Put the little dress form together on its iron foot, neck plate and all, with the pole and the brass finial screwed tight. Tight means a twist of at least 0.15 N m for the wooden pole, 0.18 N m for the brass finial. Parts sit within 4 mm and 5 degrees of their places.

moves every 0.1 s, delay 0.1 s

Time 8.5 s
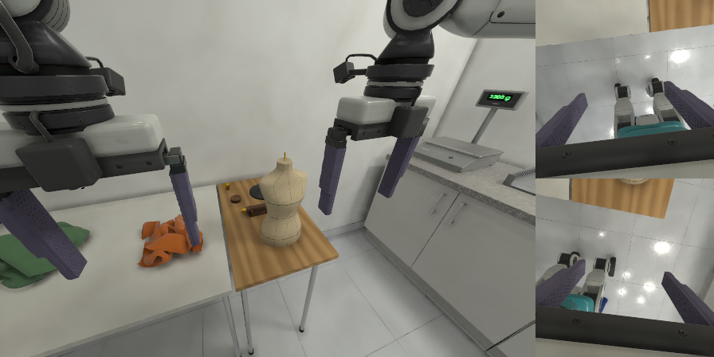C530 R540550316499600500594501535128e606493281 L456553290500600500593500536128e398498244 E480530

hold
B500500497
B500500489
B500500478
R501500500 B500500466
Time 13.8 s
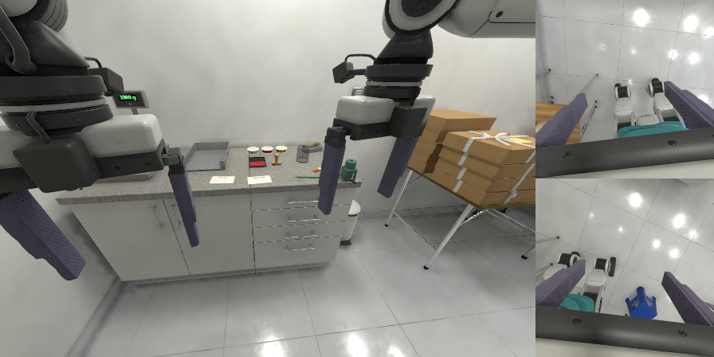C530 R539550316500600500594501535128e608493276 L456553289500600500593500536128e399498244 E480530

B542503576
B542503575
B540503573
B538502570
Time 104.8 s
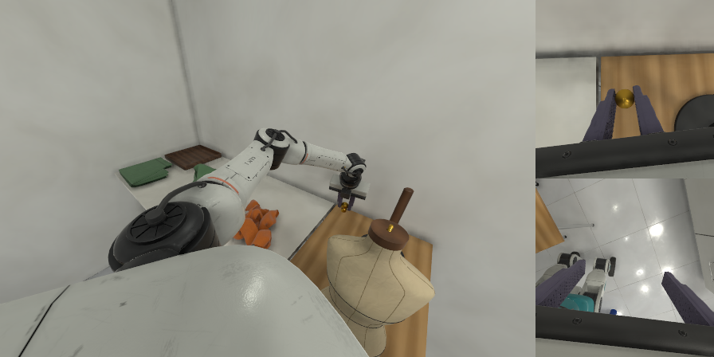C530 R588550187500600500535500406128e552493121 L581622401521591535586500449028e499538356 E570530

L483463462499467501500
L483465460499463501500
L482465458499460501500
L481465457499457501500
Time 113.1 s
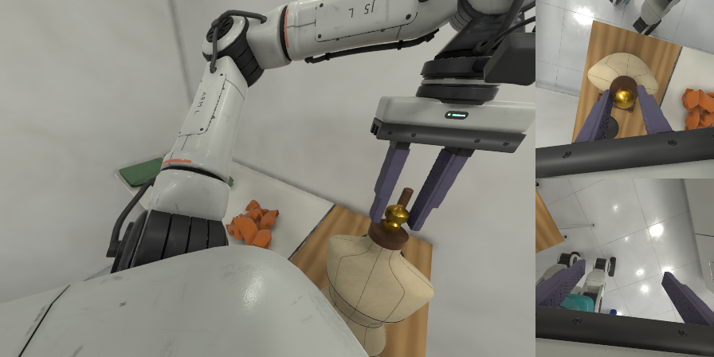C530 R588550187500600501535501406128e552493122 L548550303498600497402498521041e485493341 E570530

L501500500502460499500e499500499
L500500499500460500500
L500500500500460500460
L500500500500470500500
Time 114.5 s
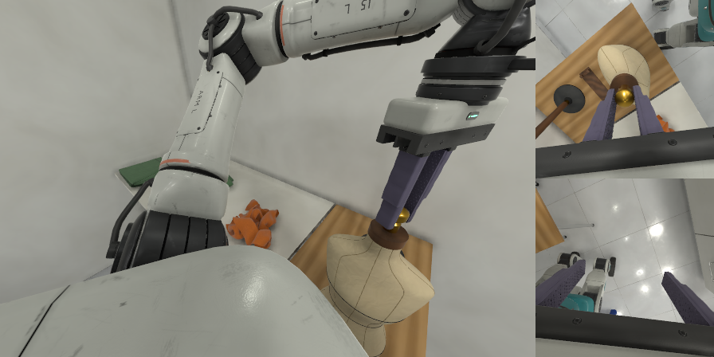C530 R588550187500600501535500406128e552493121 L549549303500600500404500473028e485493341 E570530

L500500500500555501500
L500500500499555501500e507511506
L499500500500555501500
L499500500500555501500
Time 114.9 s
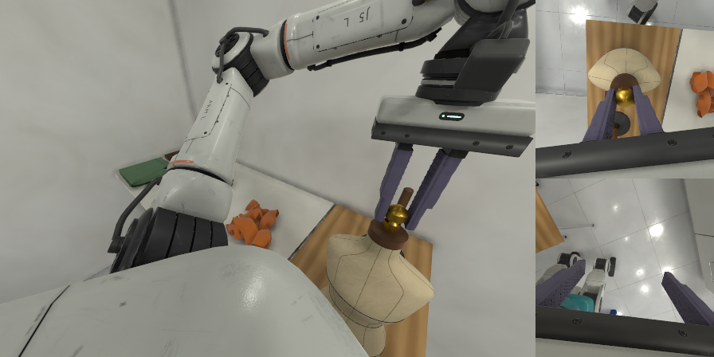C530 R588550187500600501535500406128e552493121 L549550303500600500416500554028e488498344 E570530

L500500500500556501500e508509505
L500500500500556500500
L499500500500555500500
L500500500500555500500e507509503
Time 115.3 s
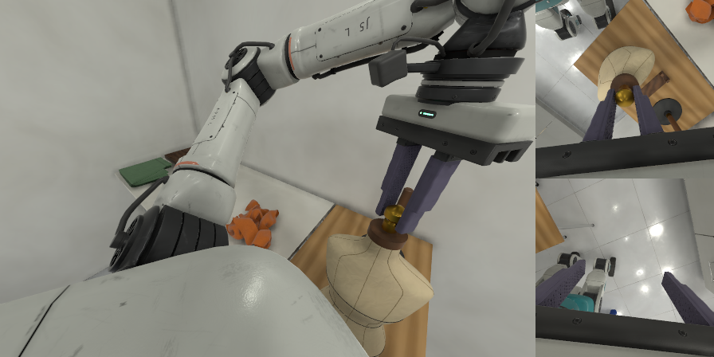C530 R588550187500600501535500406128e552493121 L549550303500600500486500599028e491503347 E570530

L500500500500555500500
L500500500500555500500
L500500500500555500500e505506502
L500500500500555500500e500500500
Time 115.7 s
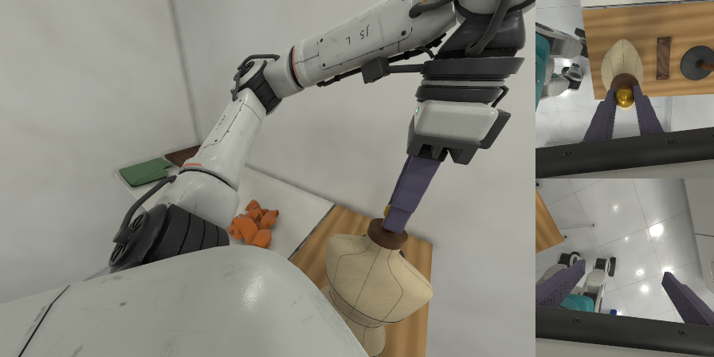C530 R588550187500600501535501406128e552493121 L549550303500600500565500576028e494507348 E570530

L500500500500556500500
L500500500500556500500e500500500
L500500501500555500500e499498499
L500500500500555500500e498498499
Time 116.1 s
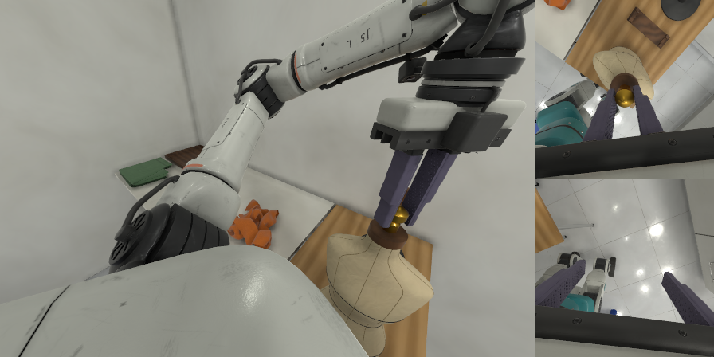C530 R588550187500600501535501406128e552493121 L549550303500600500600500500028e495508349 E570530

L500500500500555500500e501500500
L500500500500555500500e501500500
L500500500500556500500e501500500
L500500500500556500500e500499499
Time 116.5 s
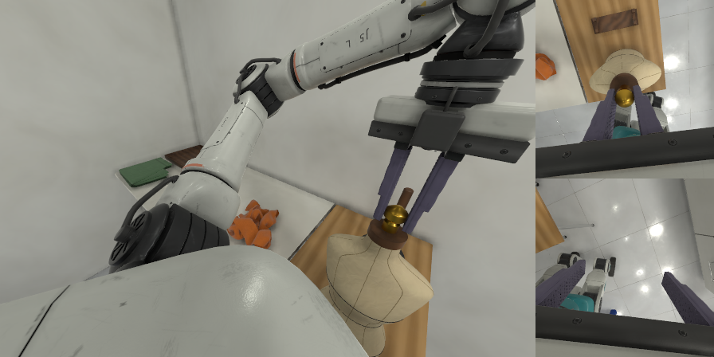C530 R588550187500600501535500406128e552493121 L549550303500600500566500425028e495508349 E570530

L500500500500555500500e500500499
L501500500500552500513
L501500500500535501500
L500500500500516500500
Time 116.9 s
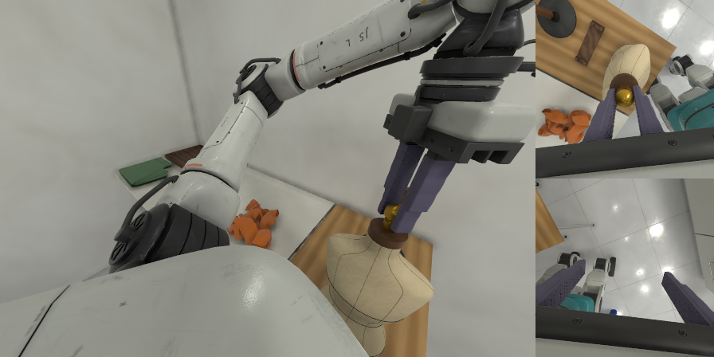C530 R588550187500600501535501406128e552493121 L549550303500600500488500401028e495508349 E570530

hold
L500500500
hold
hold
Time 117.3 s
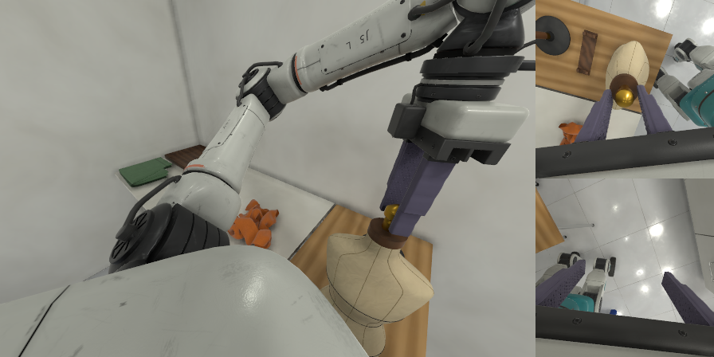C530 R588550187500600501535501406128e552493121 L549550303500600500474500403041e496509349 E570530

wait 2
L500500500500476500500e496492498
L500500500500452500500
L500500499500444500500e493490497
L500500500500443500500
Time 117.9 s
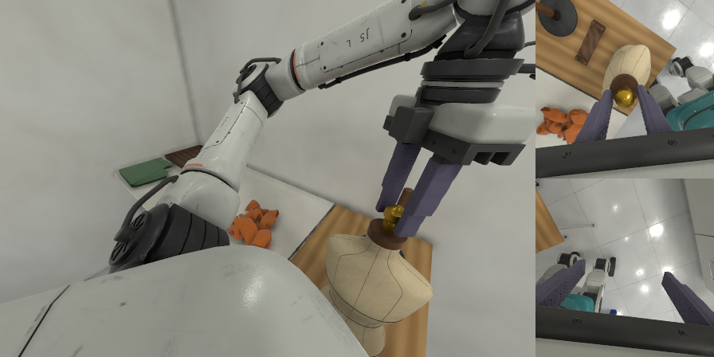C530 R588550187500600500535500406128e552493121 L549550303500600500511500401041e495507349 E570530

L500500500500443500500e493490496
L500500500500444500500
L500500500500444500500e492489496
L500500500500443500500
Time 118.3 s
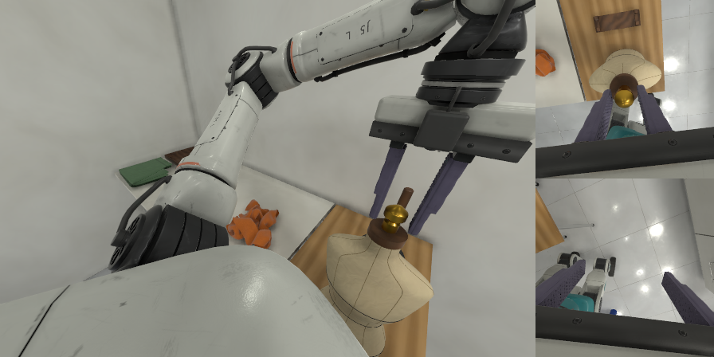C530 R588550187500600501535501406128e552493121 L549550303500600500583501444041e492503347 E570530

L500500500500443500500
L500500500500444500500e492489494
L500500500500444499500
L500499500500444499500e491488493
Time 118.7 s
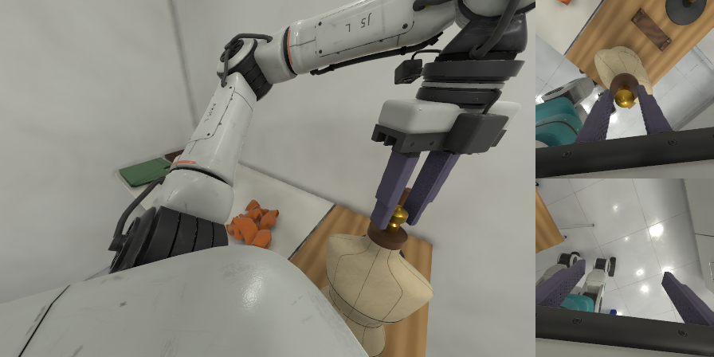C530 R588550187500600500535500406128e552493121 L549550303499600500596501528041e488498344 E570530

L500500500500444500500
L500500500500443500500
L500500500500443500500
L500500500501444500500e498496497
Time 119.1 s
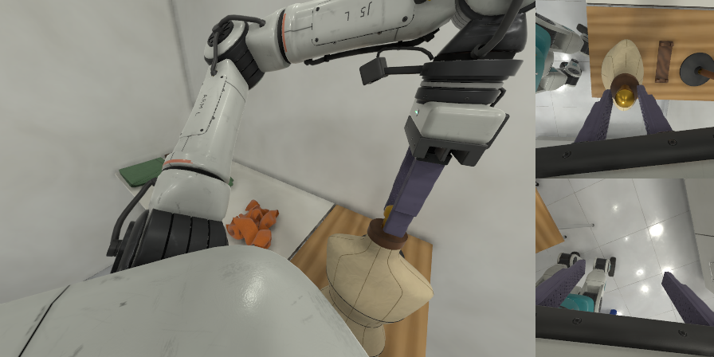C530 R588550187500600501535501406128e552493121 L549550303500600500540500592041e485493342 E570530

L500500500501444500500e501500500
L500501500500443500500e502503502
L500500500500443500500
L500500500500444500500e500499499
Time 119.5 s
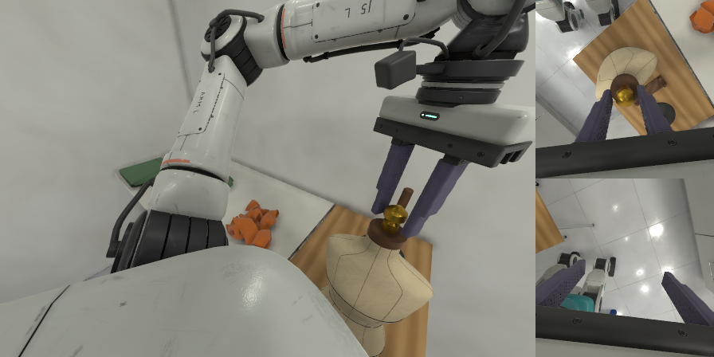C530 R588550187500600501535500406128e552493121 L549550303500600500455500589041e485493341 E570530

L500499500500444500500e502503502
L500500501500443500500
L500500500500443500500e500500499
L500500499501447500460
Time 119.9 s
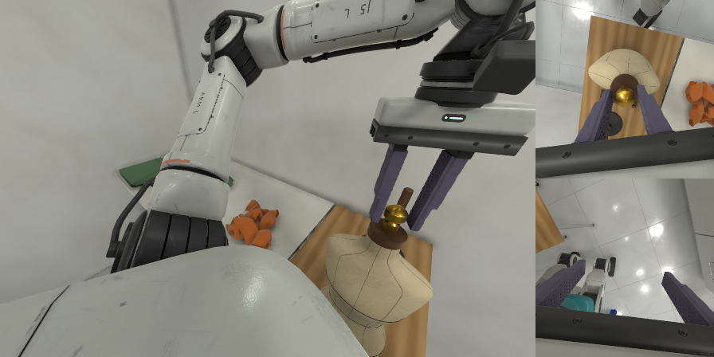C530 R588550187500600500535500406128e552493121 L549550303500600500403500523041e484492341 E570530

L501501500500465500500
L500500500500485500500
L500500500500495500500
L500500500
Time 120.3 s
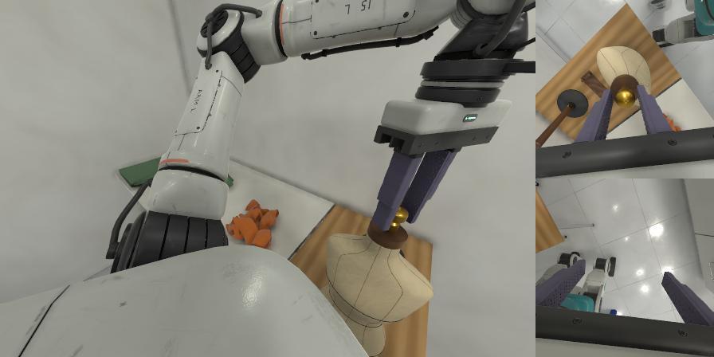C530 R588550187500600501535501406128e552493121 L549550303500600500405500469041e484491340 E570530

hold
hold
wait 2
L500500500500524500500
L500500500500549500500
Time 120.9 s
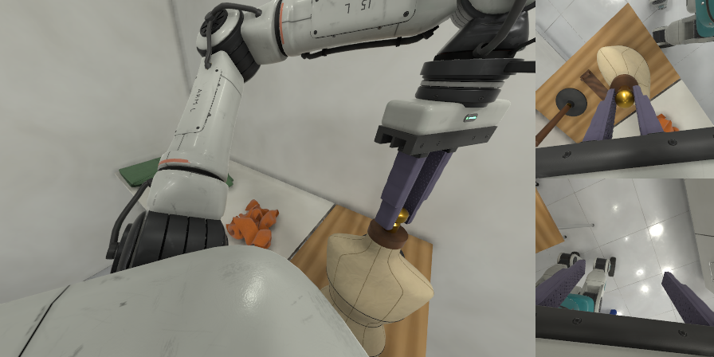C530 R588550187500600501535501406128e552493121 L549550303500600500404500473028e484491340 E570530

L501500500500556500500
L501500500500556500500e508511507
L500500500499557500500
L500500500499557500500
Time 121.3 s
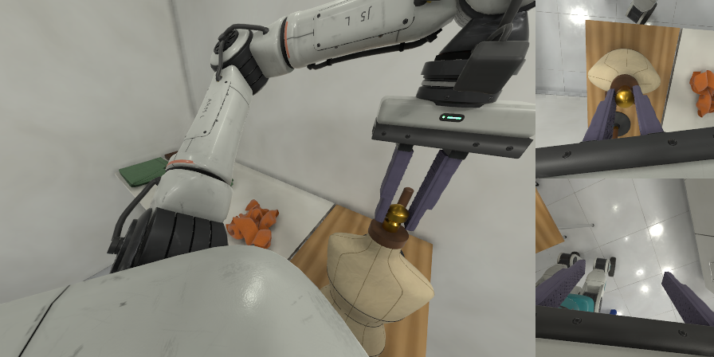C530 R588550187500600501535500406128e552493121 L549550303500600500417500555028e487496343 E570530

L500500499500557500500e507509505
L500500500500556500500
L499500500500556500500
L499500500500557500500e506509504
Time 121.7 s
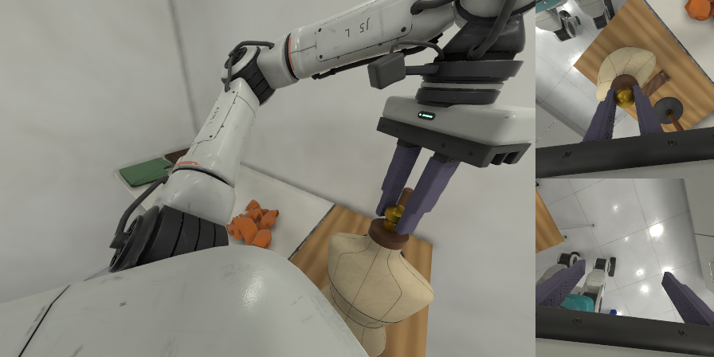C530 R588550187500600501535501406128e552493121 L549550303500600500489500599028e490502346 E570530

L500500500500557500500
L500500500500557500500
L500500500500557501500e506509503
L500500500500556501500
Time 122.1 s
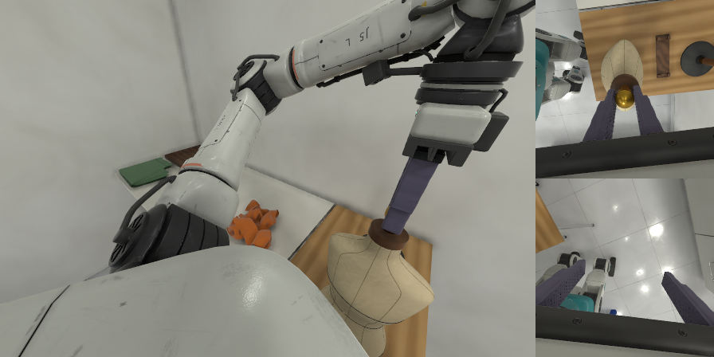C530 R588551187500600501535500406128e552493121 L549550303500600500570500572028e494506348 E570530

L499500500500556500500e501503501
L500500500499557500500e500500500
L500500500499557501500e499498499
L500500500500557500500
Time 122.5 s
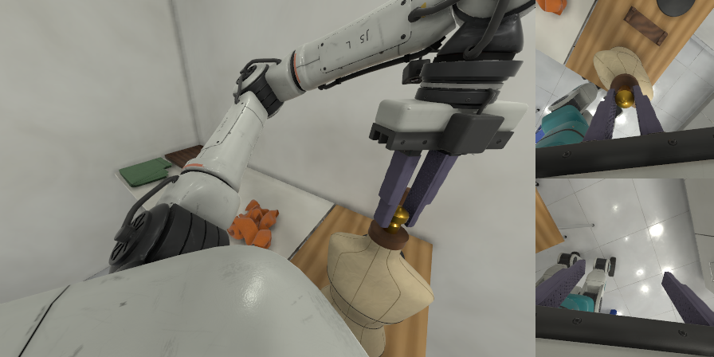C530 R588550187500600501535501406128e552493121 L549550303500600500600500493028e495508349 E570530

L499500500500557500500e501500500
L500500500500556501500e500499500
L500500500500556500500e500498499
L500500500500557500500e501501500
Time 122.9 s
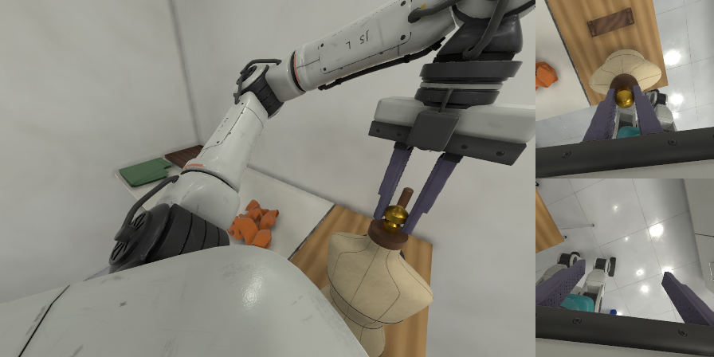C530 R588550187500600501535500406128e552493121 L549550303500600500559500419028e495508349 E570530

L500500500500557500500
L500500500500553500513e506507501
L500500500500535500500
L500500500500516500500
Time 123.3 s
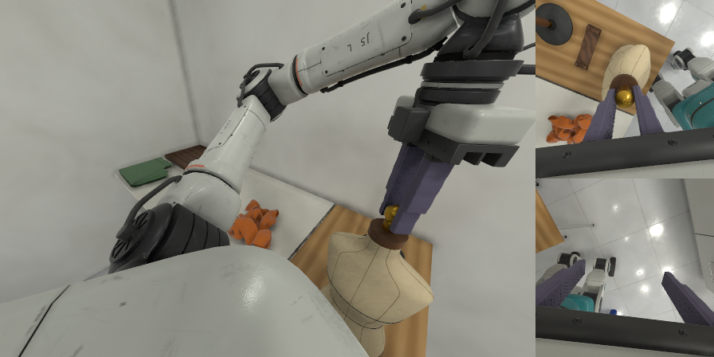C530 R588550187500600501535501406128e552493121 L549550303500600500482500402029e496510349 E570530

L500500500500506500500
hold
hold
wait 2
L500500500500476500500
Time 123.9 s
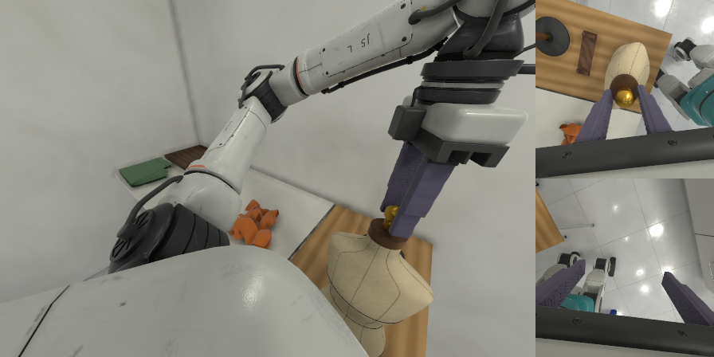C530 R588550187500600501535501406128e552493121 L549550303500600500473500404041e497511349 E570530

L500500500500452500500e494491498
L500500500500444500500
L500500500500444500500e493490497
L500500500500444500500
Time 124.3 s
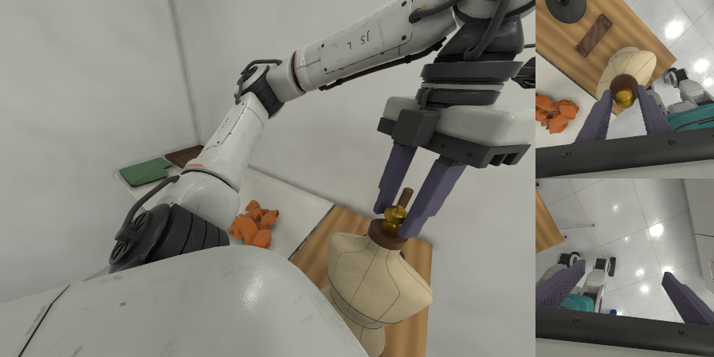C530 R588550187500600500535500406128e552493121 L549551303500600500531500405041e495508349 E570530

L500499500500444500500e493490496
L500500500500444500500
L500500500500444500500e493490496
L499500500500445500500
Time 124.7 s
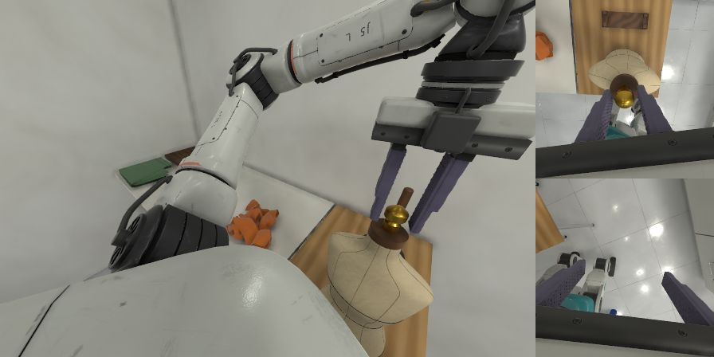C530 R588550187500600501535501406128e552493121 L549550303500600500592500462041e492504347 E570530

L500499500500445500500e492489495
L500500500500444500500
L500500500500444500500
L500500500500444500500e492489494
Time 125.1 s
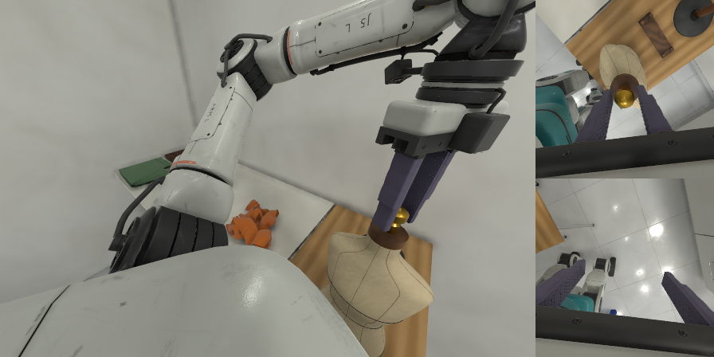C530 R588550187500600501535500406128e552493121 L549550303499600500589501545041e489499345 E570530

L500500500501444500500
L500499500501444500500
L500500500500444500500
L500500501500445499500
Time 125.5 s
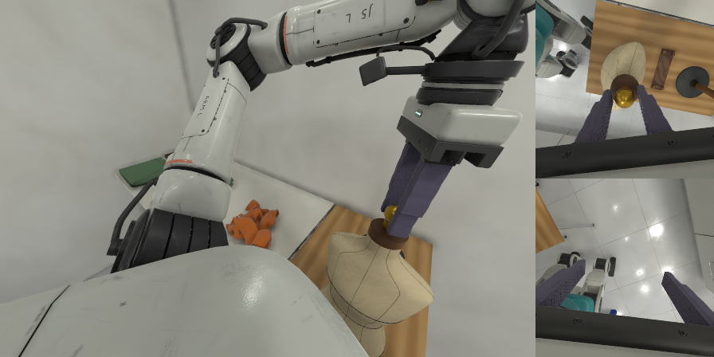C530 R588550187500600501535501406128e552493122 L549550303499600500523500597041e486494342 E570530

L500500500501445500500e499499499
L500500499500444500500
L501500500500444500500e500500501
L500499500500444500500e501501501
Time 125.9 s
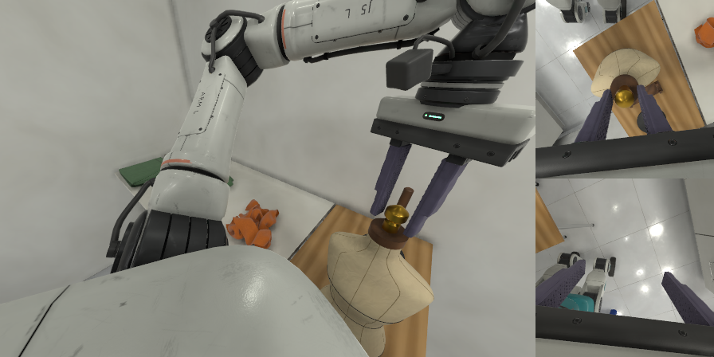C530 R588550187500600501535501406128e552493121 L549550303500600500441500581041e484492341 E570530

L500500501500444500500e500500500
L500500500501444500500e501501501
L500500500500448500460
L500500500500466500500
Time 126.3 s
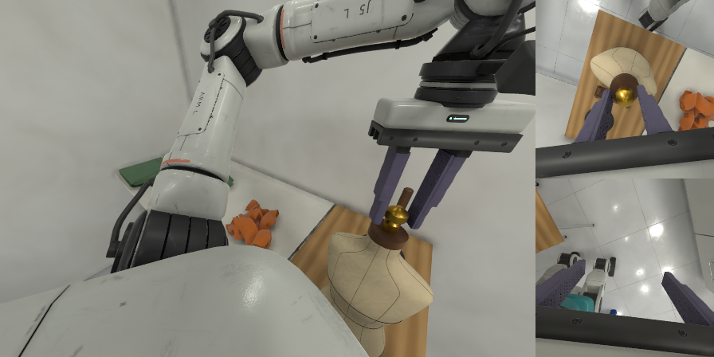C530 R588550187500600501535500406128e552493121 L549550303500600500400500508041e485493341 E570530

L500500500500484501500
hold
hold
L499501500500500500500
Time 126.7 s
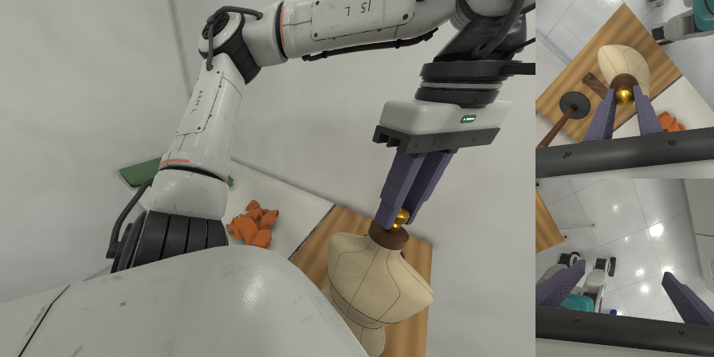C530 R588550187500600501535501406128e553493121 L549550303500600500403500474028e484492340 E570530

hold
L500500500
hold
hold
L500500500500524501500
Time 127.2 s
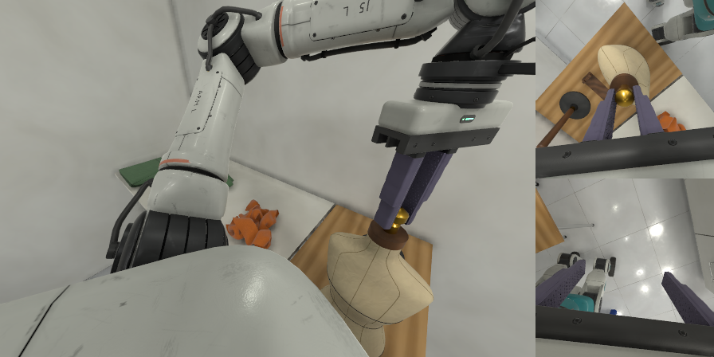C530 R588550187500600501535501406128e552493121 L549550303500600500403500474028e484492340 E570530

L500501500500548500500
L500501500500556500500
L500500500500556501500e507510506
L500500500500556501500
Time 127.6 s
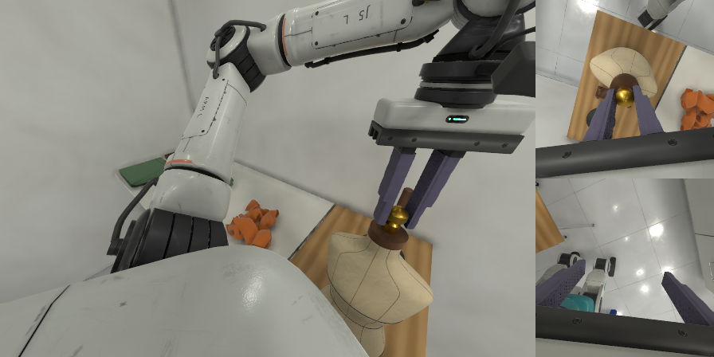C530 R588550187500600501535501406128e552493121 L549550303500600500405500532028e487496343 E570530

L499500500500553500500
L499500500500540500500
L500501500500526501500
L500501500500520501500e501501500
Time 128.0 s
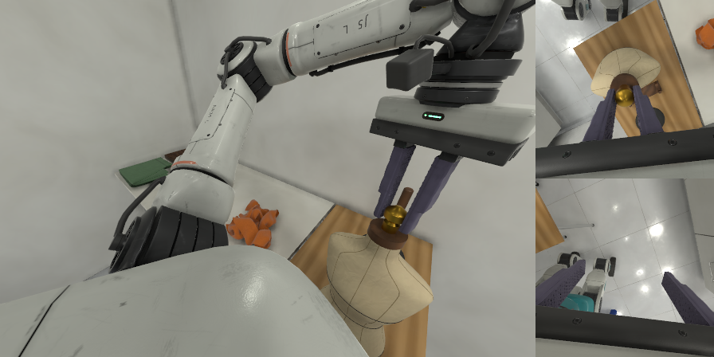C530 R588550187500600501535501406128e552493121 L549550303500600500453500588028e489500346 E570530

L499500501500518500500
L499500501500518500500
L500501500500521500500
L500501500500534500500
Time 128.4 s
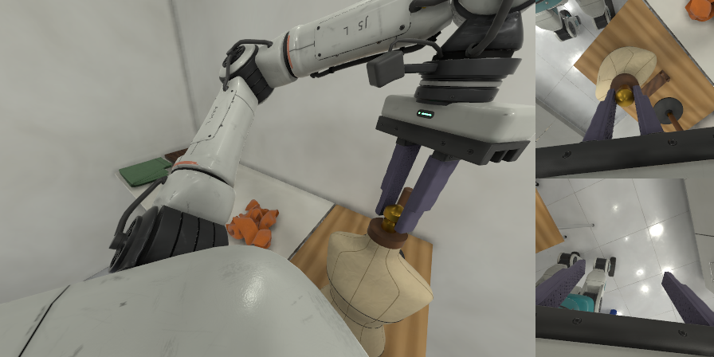C530 R588550187500600501535501406128e552493121 L549550303500600500481500598028e490501346 E570530

L500501500500549500500
L500501501500555500500e506508504
L499501501500555500500
L499501501500556500500
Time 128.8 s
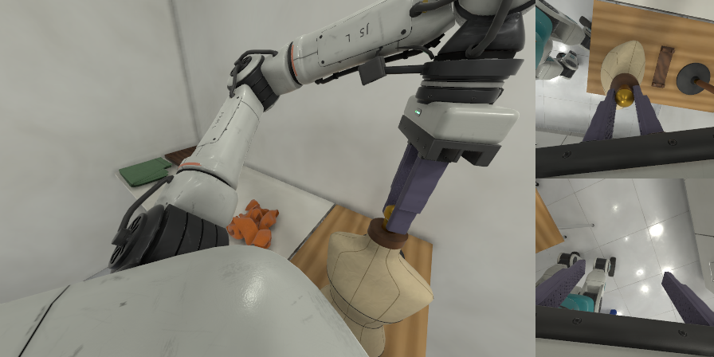C530 R588550187500600501535501406128e552493121 L549550303500600500547500588028e493505348 E570530

L500501501500554500500e506509502
L500501501500540500500
L500501500500526500500
L500501500500519500500e498496499
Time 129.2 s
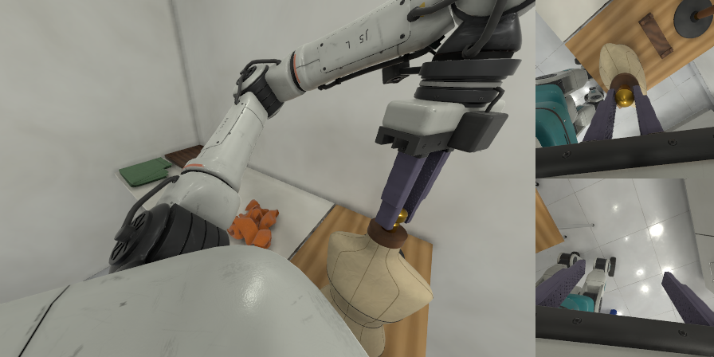C530 R588550187500600501535501406128e552493121 L549550303500600500595500532028e495509349 E570530

L500501500500518500500
L500501501500519500500
L500501501500518500500e501501500
L500501501500518500500
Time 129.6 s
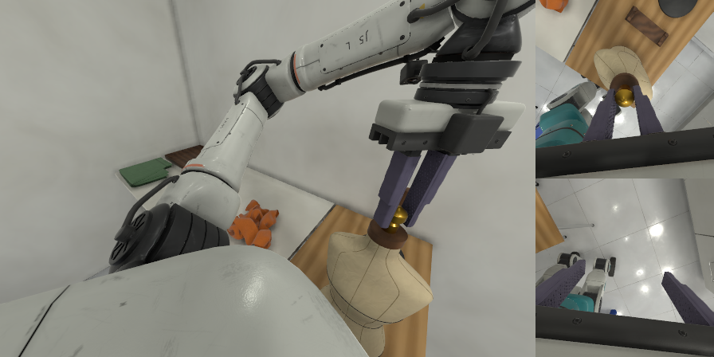C530 R588550187500600501535501406128e552493122 L549550303500600500600500503028e495509349 E570530

L500501501500519500500
L500501501500518500500e498496498
L500501501500518500500
L500501500500518500500
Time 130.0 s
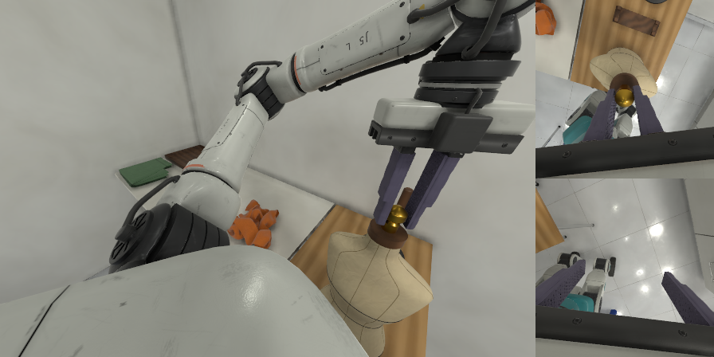C530 R588550187500600501535501406128e552493121 L549550303500600500597500474028e495508349 E570530

L500501500500521500500e501500500
L500501501500535500500e498497499
L500501501500549500500e500500500
L500501501500554500500e501501500
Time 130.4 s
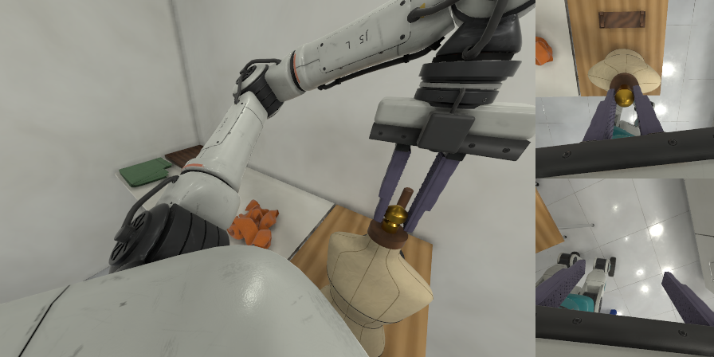C530 R588550187500600501535501406128e552493121 L549550303500600500579500439028e494508349 E570530

L501501501500553500500e500500500
L500501500500540500500
L500501500500526500500
L501501500500520500500
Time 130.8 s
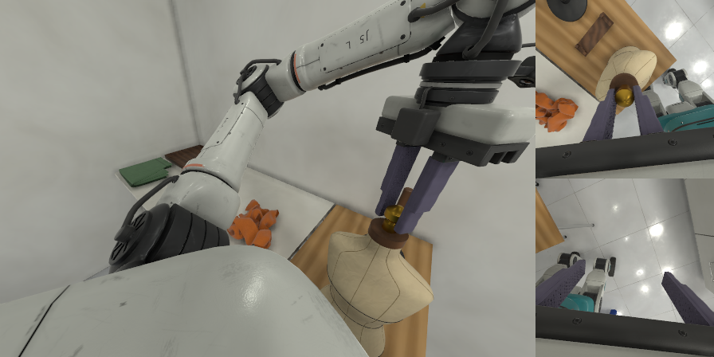C530 R588550187500600501535501406128e552493121 L549550303500600500517500401028e495509349 E570530

L501501501500518500500
L501501500500518500500e501501500
L500501500500517500513
L500501500500511500500
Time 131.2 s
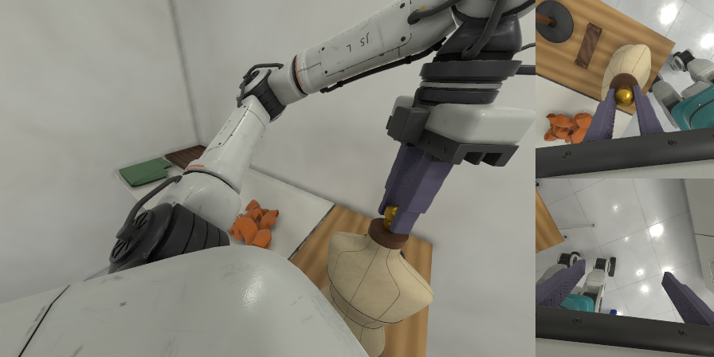C530 R588550187500600501535501406128e552493121 L549550303500600500487500401028e496510349 E570530

L501500501500505500500
L501500500500503500500
L500500500500502500500
L500500500500502500500
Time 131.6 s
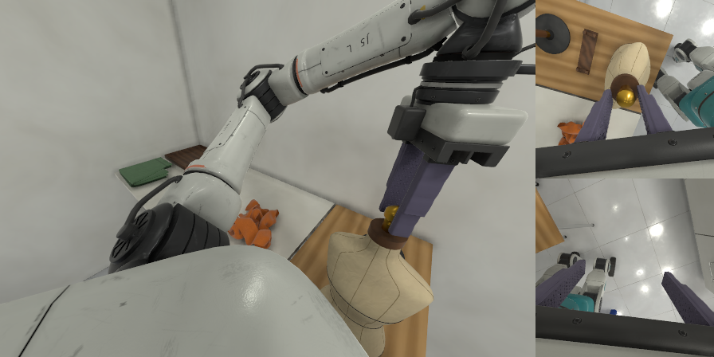C530 R588550187500600501535500406128e552493121 L549550303500600500475500403041e496510349 E570530

L500500500500502500500
hold
hold
L500500500500476500500
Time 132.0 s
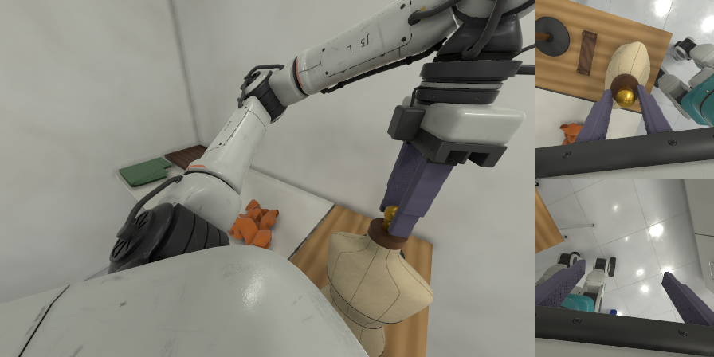C530 R588550187500600501535500406128e552493121 L549550303500600500473500404041e497511349 E570530

L500500500500453500500e493491498
L500500500500446500500
L500500499500445500500
L500500500500445500500e493490497
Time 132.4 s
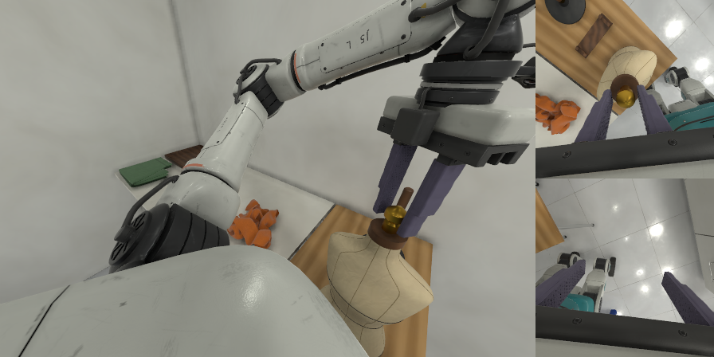C530 R588550187500600501535500406128e552493121 L549550303500600500529500404041e495508349 E570530

L500500500500445500500
L500500500500445500500
L500500500500446500500e492490496
L500500500500446500500
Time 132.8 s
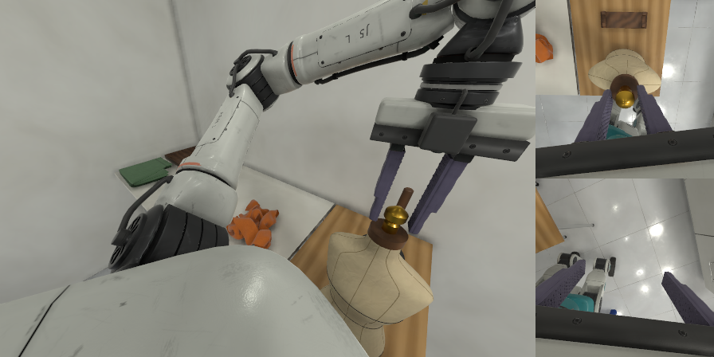C530 R588550187500600501535500406128e553493121 L549551303500600500591500458041e492504347 E570530

L500500499500445500500
L500500500500445500500e492489495
L500500500500445500500
L500499500500445500500
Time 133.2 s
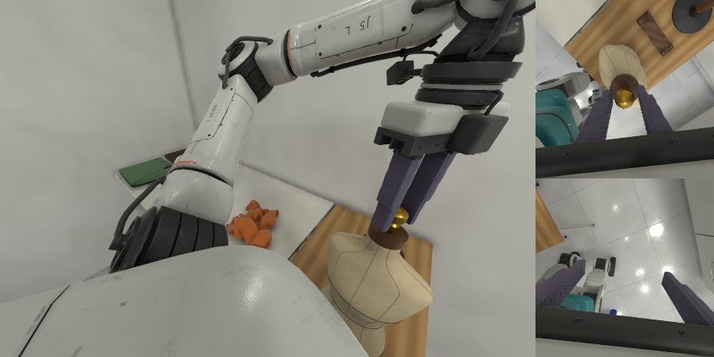C530 R588550187500600501535501406128e552493121 L549551303499600500591501541041e489499345 E570530

L500500500500445500500e492488493
L500500500501445500500
L500500500501446500500
L500500500500446500500e496496497
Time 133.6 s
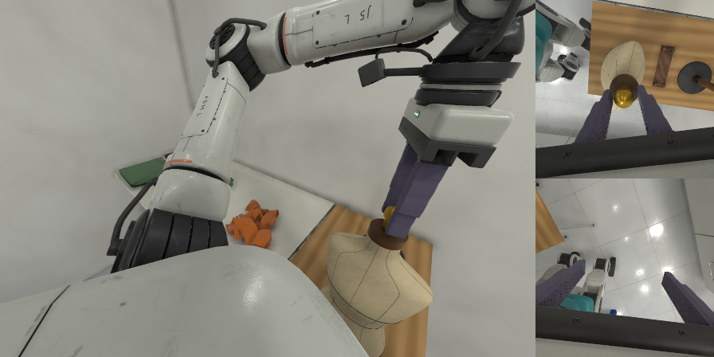C530 R588550187500600500535500406128e552493121 L549551303499600500530500596041e486494342 E570530

L500500500500445500500e499500500
L500500500500445500500
L500500500500445500500e500500500
L500500499501445500500e502503502
